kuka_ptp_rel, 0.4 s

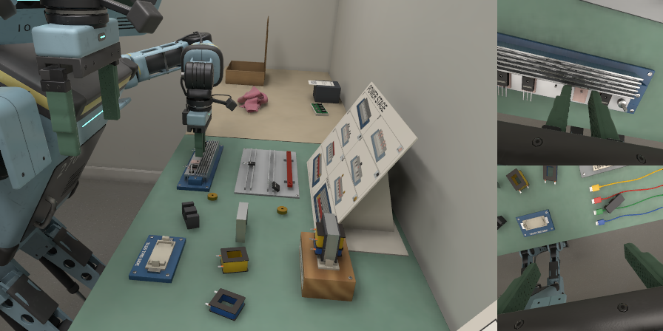R joints 34 126 30 105 -44 107 -149, 339 -382 343, 0 0 -100, 0 -100 0, 110. L joints 134 49 -96 134 -80 87 -95, 367 179 68, 0 0 -100, 0 -100 0, 24. Torso joints 362. Base. Camera 557 -830 523, -5 90 -44, 100 7 5

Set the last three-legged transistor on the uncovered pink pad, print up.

R: PTP_REL {A1 0.05, A2 -0.22, A3 -0.13, A4 0.24, A5 -0.13, A6 -0.07, A7 0.06}
L: PTP_REL {A1 -2.60, A2 -0.39, A3 -1.13, A4 -15.89, A5 -2.52, A6 0.84, A7 -15.35}
L: GRIP(27.6)
SET_torso({t1 1.3})
